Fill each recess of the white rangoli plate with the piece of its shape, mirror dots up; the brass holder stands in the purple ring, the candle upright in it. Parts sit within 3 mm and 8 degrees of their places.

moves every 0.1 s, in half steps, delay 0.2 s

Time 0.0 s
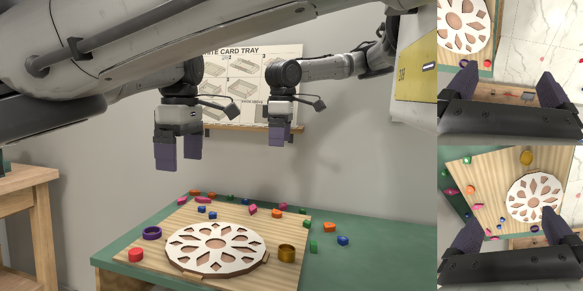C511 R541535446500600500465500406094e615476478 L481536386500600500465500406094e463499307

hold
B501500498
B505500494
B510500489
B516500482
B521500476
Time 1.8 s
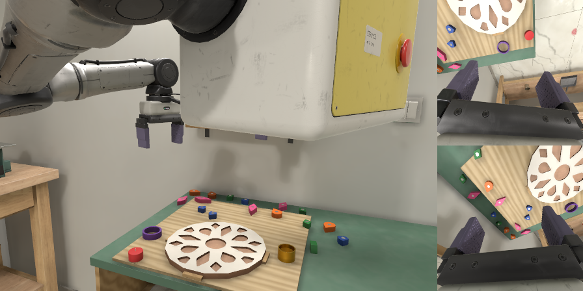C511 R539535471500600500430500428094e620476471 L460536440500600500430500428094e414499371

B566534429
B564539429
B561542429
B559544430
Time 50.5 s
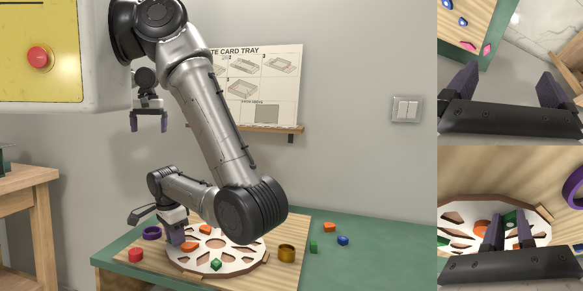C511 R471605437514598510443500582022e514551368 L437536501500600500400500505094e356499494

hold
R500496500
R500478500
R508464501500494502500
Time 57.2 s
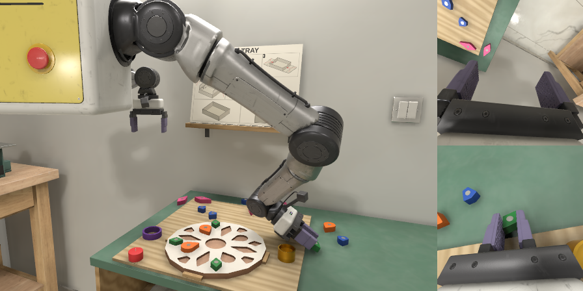C511 R568606441578553466459501409022e551524401 L437536501500600500400500505094e356499494

hold
R500500500500500500510
R500500500500500500509
hold
hold
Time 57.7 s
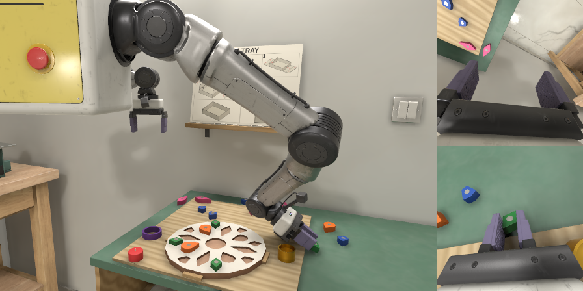C511 R568606441578553466459502409022e551524401 L437536501500600500400500505094e356499494

hold
hold
R496496502
R486490505
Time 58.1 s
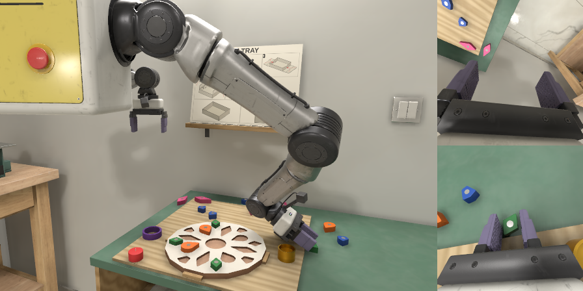C511 R568606441578553466459502409031e551524401 L437536501500600500400500505094e356499494

R477484510
R471480513
R477484510
R488494505
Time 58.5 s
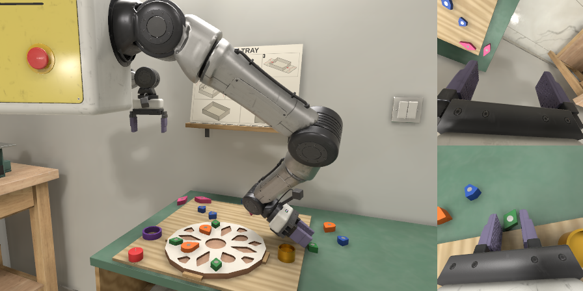C511 R564604442578553466460502409031e551524402 L437536501500600500400500505094e356499494

hold
hold
hold
R500480500
R502464498500500504500
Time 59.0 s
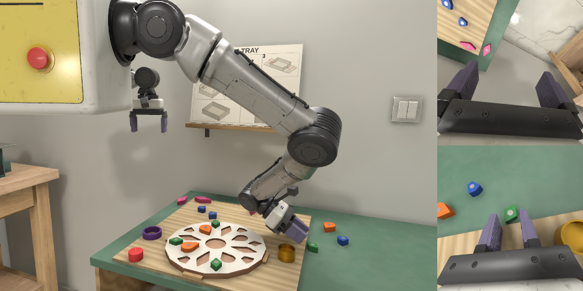C511 R562602443578553466459502409031e551524402 L437536501500600500400500505094e356499494

R510468497508500519500
R515482493515500539505
R523496490523500556500
R527506490528500566500
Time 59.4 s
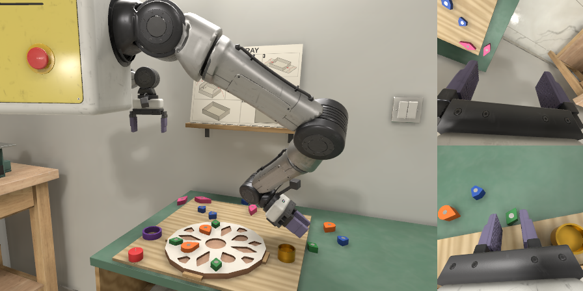C511 R562598443576555467460501409031e554518401 L437536501500600500400500505094e356499494

R525516492528500568500
R521522492528500568500
R514524495525500560500
R508522499522500548500
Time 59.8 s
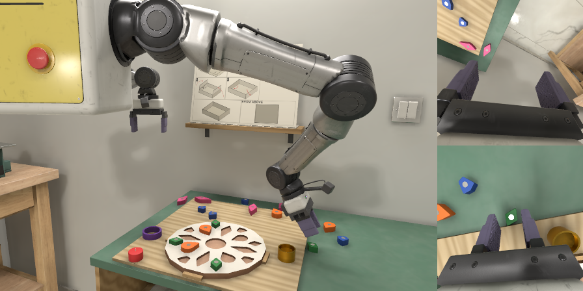C511 R567597441547586480460501409036e563496396 L437536501500600500400500505094e356499494

R502522502517500537500
R502516500512500525500
R502508500505500514500
R500502500
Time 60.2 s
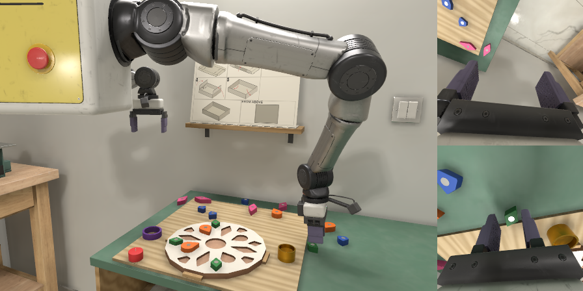C511 R570603440506600498460501409036e565489396 L437536501500600500400500505094e356499494

hold
hold
R500512498
R500522500500502500500
